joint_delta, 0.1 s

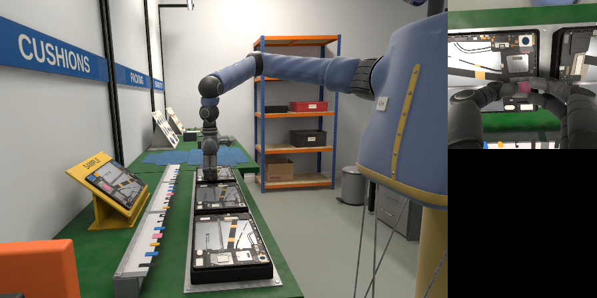R joints 111 53 -120 116 -73 5 67, 669 -341 839, 0 -1 -100, 10 99 0, 19, tips 0 -21 158, 15 21 160, -15 20 160. Torso joints 601. Base. Camera 692 769 1163, -7 -98 -18, -100 7 -3

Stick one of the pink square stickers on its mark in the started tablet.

R503500498500499502499501t500500500i500500501m500501500 B500500500
